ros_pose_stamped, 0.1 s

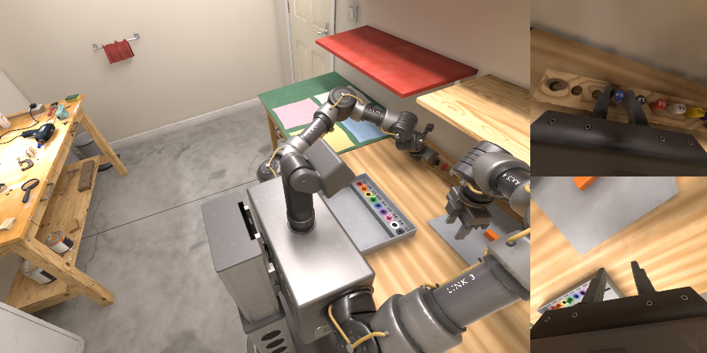R 475 -90 147, 0 0 -100, -34 -94 0, 44. L 743 256 37, 72 4 -70, 6 -100 1, 27. Base. Camera -78 -355 860, 13 71 -70, 93 -33 -16
right_pose: {position: {x: 0.4752, y: -0.0903, z: 0.1470}, orientation: {x: -0.985, y: 0.173, z: 0.001, w: 0.000}}
right_gripper: {position: 0.0436}
left_pose: {position: {x: 0.7432, y: 0.2562, z: 0.0371}, orientation: {x: -0.921, y: -0.030, z: -0.389, w: 0.009}}
left_gripper: {position: 0.0274}
base: {forward: 0.0000, left: 0.0000, turn_left: 0.000}

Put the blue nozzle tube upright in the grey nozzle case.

right_pose: {position: {x: 0.4752, y: -0.0902, z: 0.1470}, orientation: {x: -0.985, y: 0.173, z: 0.001, w: 0.000}}
left_pose: {position: {x: 0.7433, y: 0.2562, z: 0.0378}, orientation: {x: -0.919, y: -0.029, z: -0.393, w: 0.010}}
left_gripper: {position: 0.0224}
base: {forward: 0.0001, left: 0.0000, turn_left: 0.000}
